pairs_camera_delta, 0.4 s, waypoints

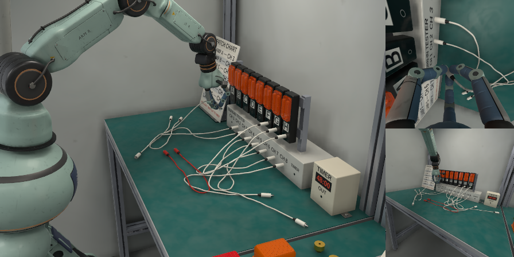R 90 -89 1597, 22 83 52, -98 19 10, 8, tips 0 -14 144, 8 3 145, -12 6 146. Base. Camera 681, -2 -92 -40

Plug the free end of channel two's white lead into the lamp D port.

position x=+3 y=-1 z=-55 rotation rx=+8.4 ry=+0.2 rz=-10.9 grip=-3 thumb thumb_x=+0 thumb_y=+12 thumb_z=-7 index index_x=-25 index_y=-7 index_z=-17 middle middle_x=+25 middle_y=-12 middle_z=-17 | base forward=+0 left=+0 turn_left=+0.0
